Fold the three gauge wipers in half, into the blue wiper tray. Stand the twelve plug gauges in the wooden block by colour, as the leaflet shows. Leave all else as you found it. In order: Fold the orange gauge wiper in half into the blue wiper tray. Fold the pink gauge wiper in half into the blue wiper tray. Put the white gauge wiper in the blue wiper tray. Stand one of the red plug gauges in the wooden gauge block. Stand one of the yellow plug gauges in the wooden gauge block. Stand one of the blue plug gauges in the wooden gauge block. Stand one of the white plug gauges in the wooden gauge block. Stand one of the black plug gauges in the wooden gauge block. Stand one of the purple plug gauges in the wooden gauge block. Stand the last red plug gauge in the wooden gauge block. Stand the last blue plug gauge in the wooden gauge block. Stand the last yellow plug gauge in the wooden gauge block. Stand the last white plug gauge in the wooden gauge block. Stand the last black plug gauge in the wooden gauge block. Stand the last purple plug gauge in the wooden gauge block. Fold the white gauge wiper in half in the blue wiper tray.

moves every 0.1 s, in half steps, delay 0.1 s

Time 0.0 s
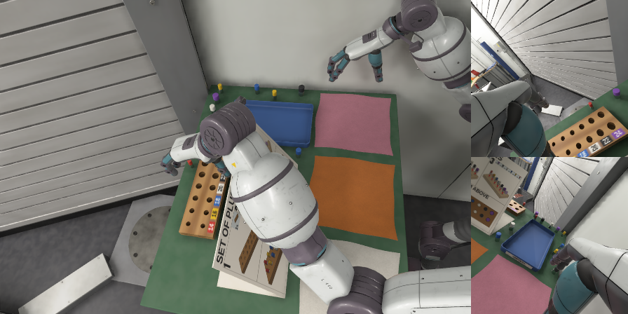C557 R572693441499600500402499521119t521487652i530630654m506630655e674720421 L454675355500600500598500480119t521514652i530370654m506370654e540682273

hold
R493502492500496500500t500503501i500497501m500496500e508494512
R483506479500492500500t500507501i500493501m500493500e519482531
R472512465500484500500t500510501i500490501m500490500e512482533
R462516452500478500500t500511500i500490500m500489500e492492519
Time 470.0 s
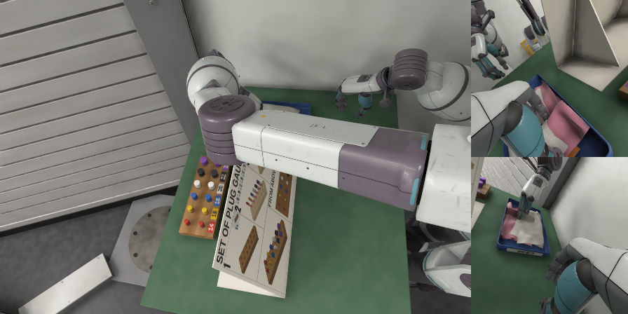C557 R569714424500600500426500567036t521529654i530586654m506586654e690712396 L482728432497600502409496541034t521480653i522405655m509446586e481627349

Lm500500497
Lt500498500m500499499
L498502499t500499500i500501501m500500502
L498496499498500499500m500500504
L497488500m500500504
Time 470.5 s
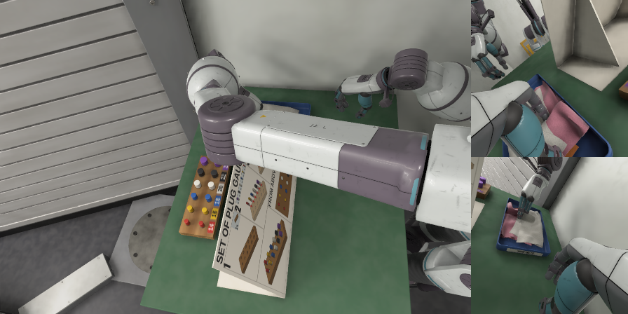C557 R569714424500600500426500567036t521529654i530586654m506586655e690712396 L482728432497600502409496541031t521478653i522408654m509446584e481627348

L496478502498500496500i500502500m500500504
L496466502498500496500t500499500
L496462499497496498500i500497500m499500505e494478498
L496462499498492499500t500503500i499493500
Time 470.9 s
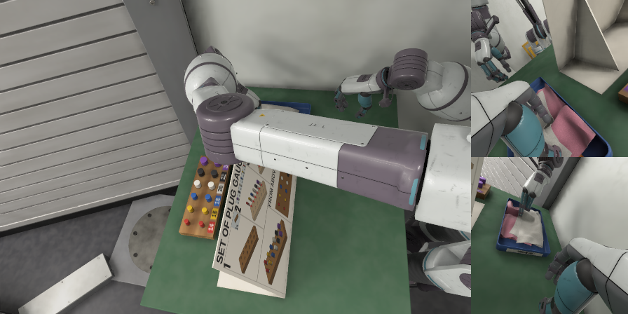C557 R568714424500600500426500567036t521529654i530586654m506586654e690712396 L482723432499600501409499541029t521478653i522410655m509446589e480624348

L493466502500490500500t500507500i499490500
L493470502500488500500t500510500i499490500m500500501
L496478502500490500500t500511500i500489500
L496484502500492500500t500509500i500492500
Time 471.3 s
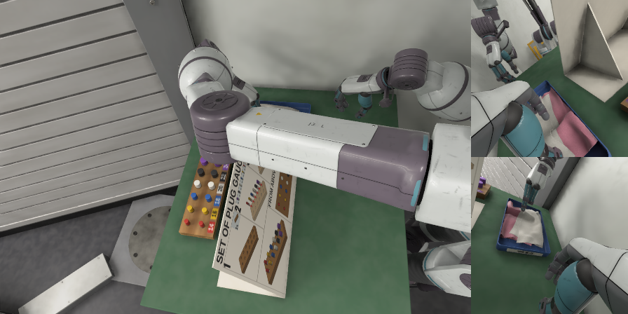C557 R569714424500600500426500567036t521529654i530586654m506586654e690712396 L481717432499600500406499535040t521484653i521400655m508446592e478621346

hold
L499496502
hold
L500500500
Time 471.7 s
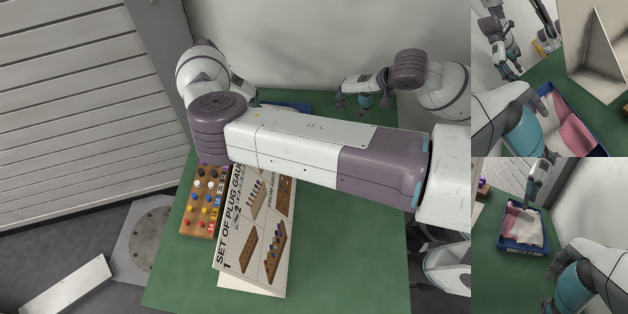C557 R569714424500600500426500567036t521529654i530586654m506586654e690712396 L480714432499600500405499531052t521492653i521392655m508446593e478620345

Lt501500500i500499500
Lt519490501i501488498m500499507
Lt554462493i505465491m498486538
Lt568432473i510451481m497434561
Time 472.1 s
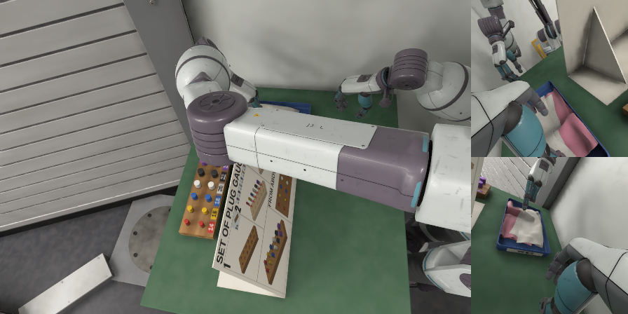C557 R569714424500600500426500567036t521529654i530586654m506586654e690712396 L480714432499600500405499531049t544481654i522377653m508445606e478620345

Lt547412451i511451473m498381534
Lt503415444i510470479m500382492
Lt482444462i507485488
Lt479473481i504492492m501486490
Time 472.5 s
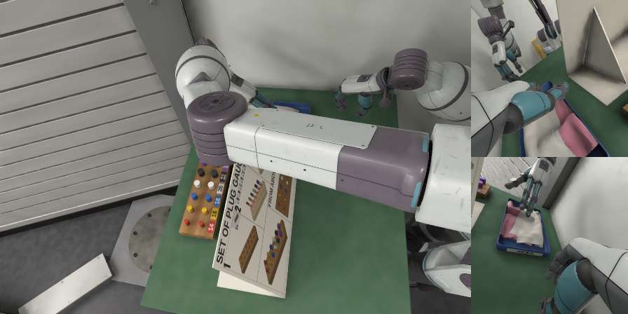C557 R569714424500600500426500567036t521529654i530586654m506586654e690712396 L480714432499600500405499531037t585380595i535329626m506317632e478620345

Lt490497501i498508508m500509508
Lt495516513i489545529m499554525
Lt489534518i488586534m500606502
Lt475548511i494592519m502612456
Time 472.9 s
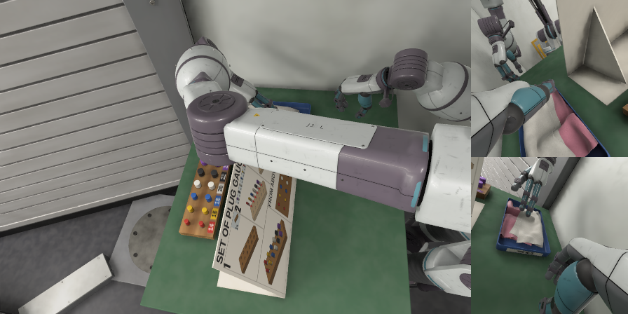C557 R569714424500600500426500567036t521529654i530586654m506586654e690712396 L480714433499600500405499531000t571389605i526370653m505375655e478620345

Lt461554496i500569501m503570444
Lt470537493
Lt483519494m501504490
Lt493505497m501501493
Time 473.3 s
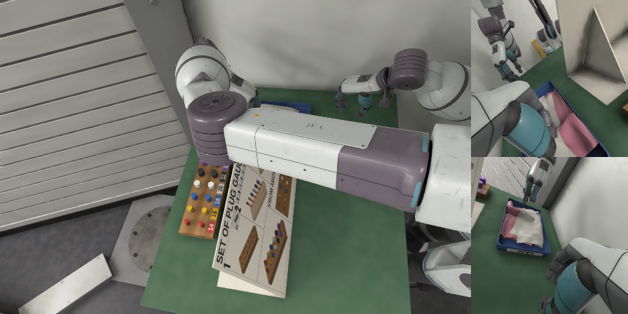C557 R569714424500600500426500567036t521529654i530586654m506586654e690712396 L480714432499600500405499531000t536440604i525435655m508445600e478620345

Ri500501500 Lt497502498i501505499m500500494
Rt519508500i501513501m500506502 Lt498502499
Rt549530491i503544497m500529505 Lt498502498i501505498
Rt562554472i505567483m500570495 Li500502499
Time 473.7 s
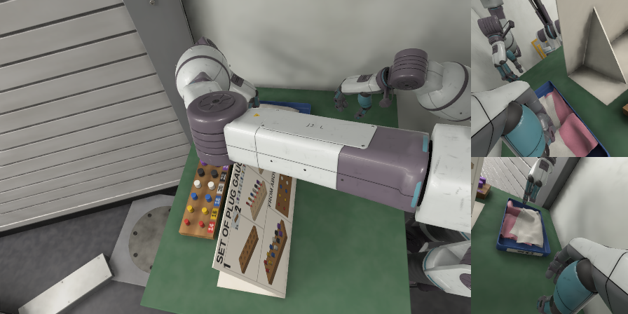C557 R569714424500600500426500567041t543538654i531603656m506596658e690712396 L480714432499600500405499531000t531444601i526440654m508445593e478620345

Rt545571453i507571466m501587475 Lt499501499i500501500
Rt503573445i504542475m501562474 Li500501500
Ri502519485 Li500501500
Rt487520485i501507493m500511490
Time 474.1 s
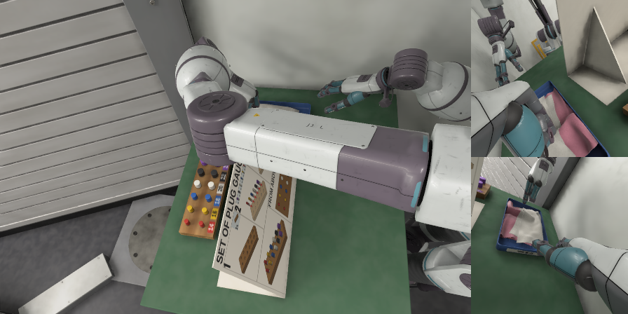C557 R569714424500600500426500567038t587616599i537671627m506679636e689712396 L480714432499600500405499531000t530445600i526441653m508445593e478620345

Rt500498502i496491508m500497502 Li500499500
Rt498482512i489456529m499453522
Rt487467516i489413534m500393507
Rt471453510i495403518m502386463
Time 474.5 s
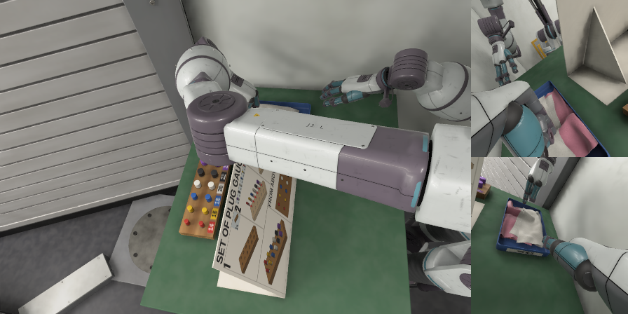C557 R569714424500600500426500567014t576615602i529647645m506653650e690712396 L480714432499600500405499531000t530446600i526441653m508445593e478620345

Rt459447495i499435503m503425439
Rt469461494i499473496
Rt483480494i499494498
Rt491496494i500498499m500499496
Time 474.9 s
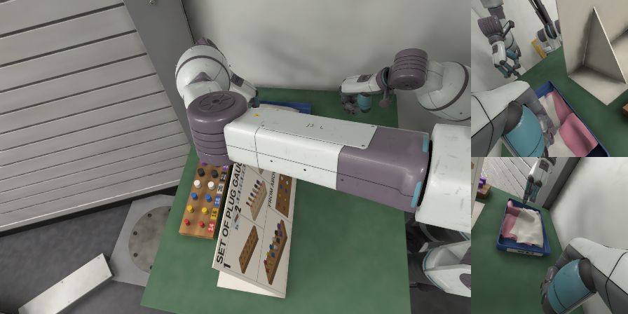C557 R569714424500600500426500567000t534557604i525566655m508554594e690712396 L480714432499600500405499531000t530446600i526441653m508445593e478620345

R497500500t497499497
R486496499500498500500t497497498i501494499 L499500502501498498500
R471492498500494500500 L498500503500496497500
R455488495498492499500i501495499 L493502505498494499500
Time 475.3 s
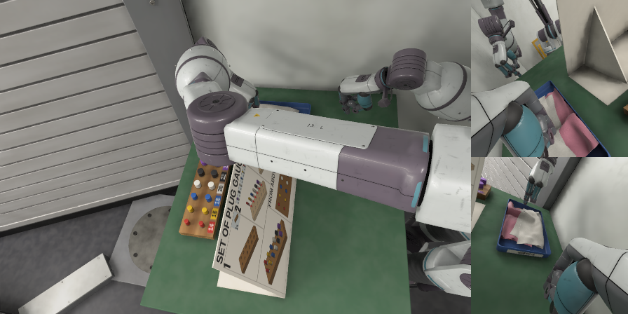C557 R567713424500600500425500566000t531556600i526561654m508554593e688712396 L480714433500600501405499530000t530446600i526441653m508445593e478620345

R443488495498488499500i500498500 L492504507500494500500
R430488495498486499500i500501500 L492504507500494500500
R425490494500486500500 L492504507500492500500
R424494493499486502500 L492504507500492500500
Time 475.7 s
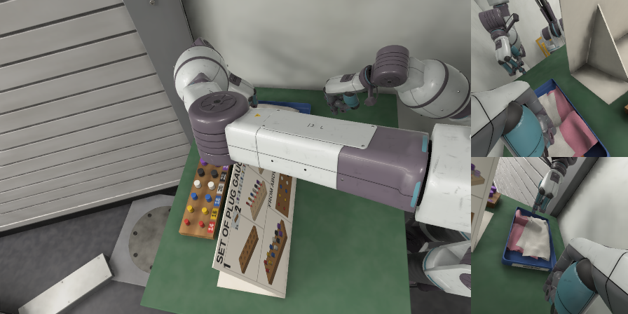C557 R552711422501600500419501559000t530554600i526559653m508554593e672713402 L478715434500600500403500525000t530446600i526441653m508445593e478622346

R424496496497486500500i500502501 L492506507500492500500
R423498497498484499500 L492506507500492500500e503500505
R423502497500484500500i500501500 L492506507500492500500e502498504
R424510499500486500500 L492506504500492500500
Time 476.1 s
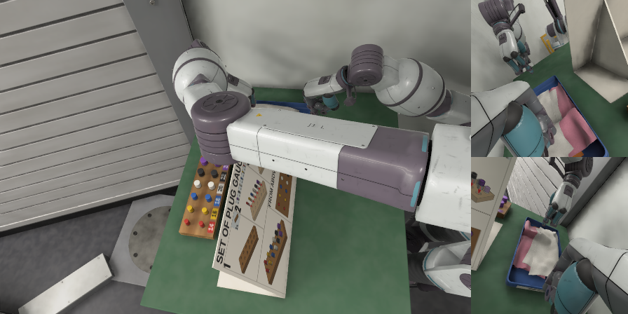C557 R538710422503600499414503551000t530554600i526560654m508554593e660713405 L477716435500600500402500520000t530446600i526441653m508445593e479622347

R426516497499486502500 L495508503500492500500
R428522497499486502500e454486525 L492508504501492498500
R430528498499486502500i499502501e464474548 L492508504501492498500
R439530500500488500500e469476545 L493512502500492500500
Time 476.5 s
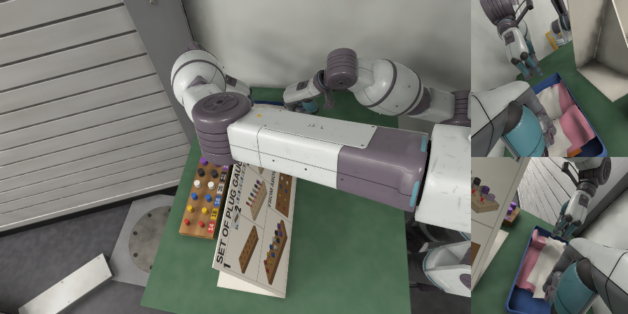C557 R523714421503600499409503542000t530553600i526559653m508554593e648711409 L475717436501600500401501514000t530446600i526441653m508445593e479623347

R448528502499488502500i499501500 L496508505
R460522499499492502500 L497508500500496500500
R473516499499494502500 L497504500
R487508497 L498502499502498501500
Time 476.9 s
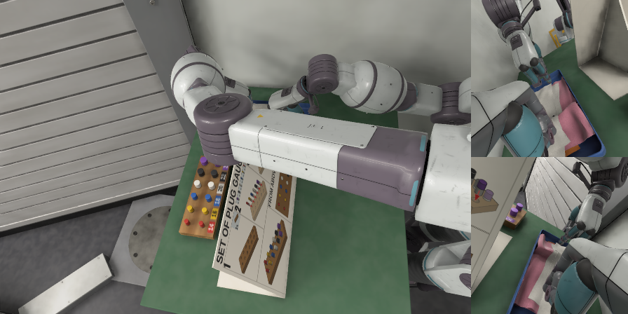C557 R512719421504600499406504535000t530554600i526559653m508554593e641707415 L474719436501600500401501510000t530446600i526441653m508445593e480625347

R497504500
hold
hold
hold
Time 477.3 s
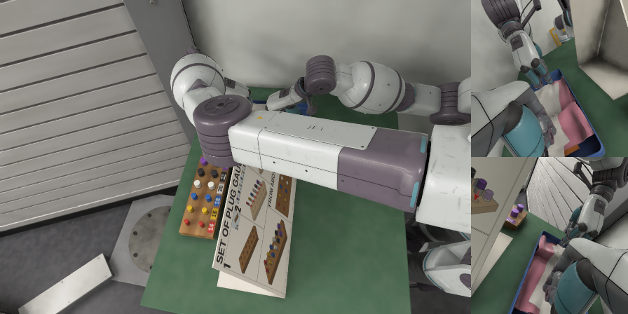C557 R512720421503600499406504534000t530554600i526559653m508554593e641707414 L474720436500600500401500510000t530446600i526441653m508445593e479625347

R500506500
R500510500 L500502500
R500512500 L500504500
R500512500 L502506501
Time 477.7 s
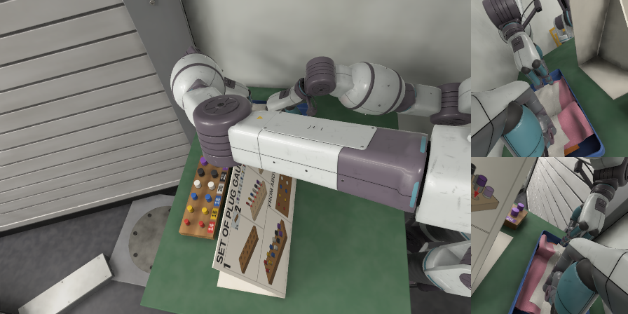C557 R512721421503600499406504534000t530553600i526559653m508554593e641707414 L474720436500600500401500510000t530446600i526441653m508445593e480625347

R500512500
R500512500 L500504503
R500510500 L499504502
R500512500 L502504501
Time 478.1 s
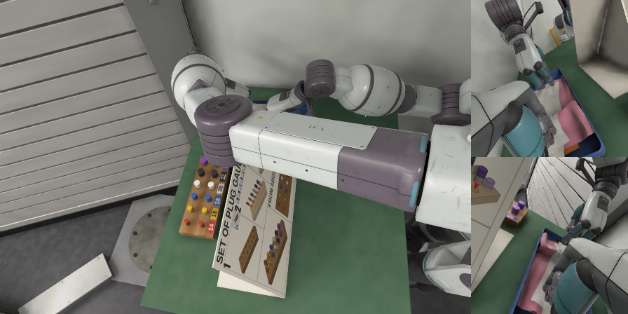C557 R512724421503600499406504534000t530553600i526559653m508554593e642707413 L474721437500600500401500510000t530446600i526441653m508445593e480626347

R502512501 L502504501
R502512501 L502504501
R500512500 L500504500
R500512500 L500504500
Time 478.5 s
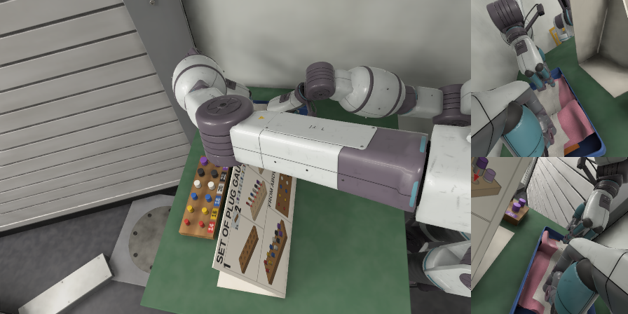C557 R512726421503600499406504534000t530553600i526559653m508554593e643708413 L475722437500600500401500510000t530446600i526441653m508445593e480626348

R500512500 L500504500
R500512500
R500512500 L500504500
R500512500 L500504500499500502500
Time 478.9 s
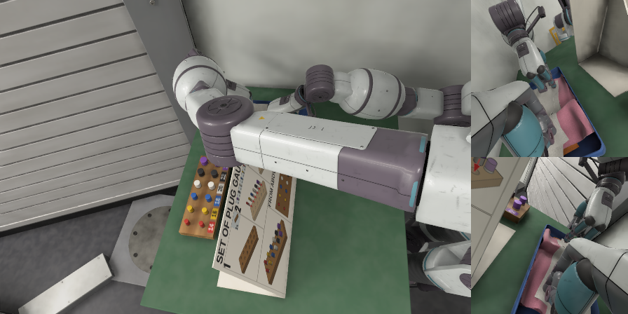C557 R512729421503600499406504534000t530553600i526559653m508554593e644708412 L475723437500600500401500510000t530446600i526441653m508445593e481627348

R500512500 L502504501
R500512500i500502501 L502504501
R500500500 L498500499
hold
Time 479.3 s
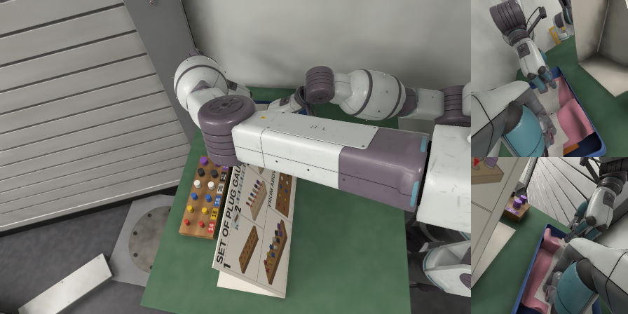C557 R512729421503600499406503534000t530553600i526558653m508554593e644708412 L475723437500600500401500510000t530446600i526441653m508445593e481627348

hold
R500502500 L499498502
hold
hold
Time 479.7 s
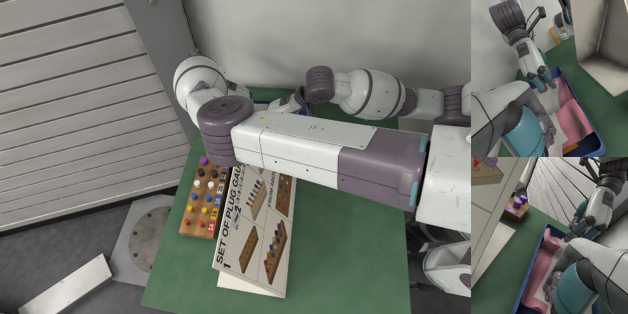C557 R512729421503600499406503534000t530554600i526559654m508554593e644708412 L475723437500600500401500510000t530446600i526441653m508445593e481627348

R504502501i499502500
R507502501 L499500502
R510502500
R512502502i499503501
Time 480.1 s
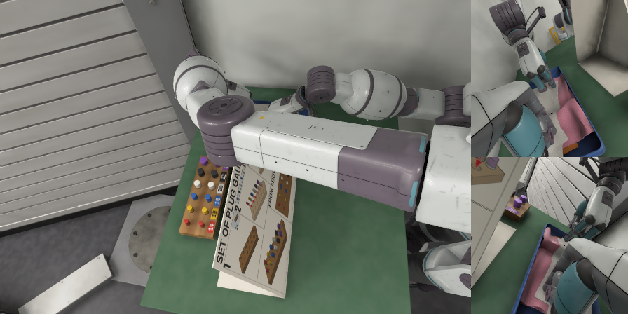C557 R513729421503600499406503534000t530554600i526560654m508554593e644708412 L475723437500600500401500510000t530446600i526441653m508445593e481627348

R510502503
R510502503i499502501
R510502500 L500500500
R512504502i500499500
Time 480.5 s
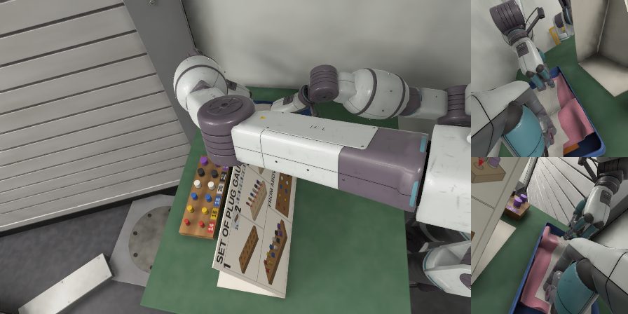C557 R515729422503600499406503534000t530554600i525561654m508554593e646709413 L475723437500600500401500510000t530446600i526441653m508445593e481627348

R512504502
R512504502
R510504500500500500500i500499500
R510502500
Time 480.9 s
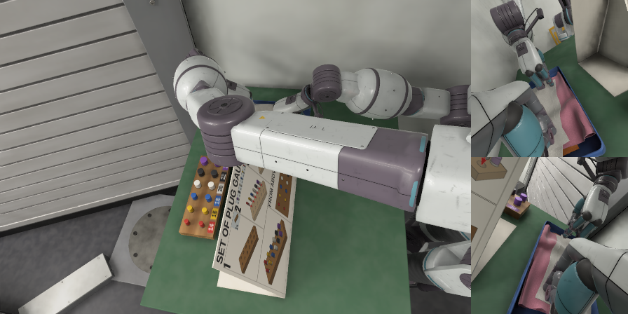C557 R517729422503600499406503534000t530554600i526560654m508554593e648709413 L475723437500600500401500510000t530446600i526441653m508445593e481627348

R507502501
Ri500499500
hold
hold
